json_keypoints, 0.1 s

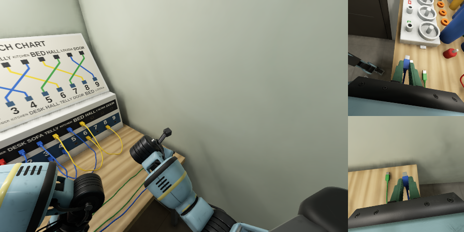R 572 -174 98, 43 -51 -74, -77 -64 -1, 15. L 335 216 98, -28 61 -74, 91 41 -1, 15. Base. Head -22 34. Camera 140 -33 603, 77 -31 -56, -37 -93 0
{"right": {"points": [519.9, -113.1, 186.9, 585.2, -163.2, 97.9, 558.2, -185.4, 97.4]}, "left": {"points": [368.4, 143.4, 187.3, 350.6, 223.6, 98.1, 318.8, 209.2, 98.3]}, "base": [0.0, 0.0, 0.000], "head": [-0.380, 0.592]}

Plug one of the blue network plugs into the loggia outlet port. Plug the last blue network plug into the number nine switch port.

{"right": {"points": [545.4, -107.1, 213.8, 612.4, -153.2, 124.9, 598.9, -167.9, 124.6]}, "left": {"points": [398.1, 141.3, 214.2, 383.9, 221.2, 125.3, 364.7, 215.5, 125.5]}}
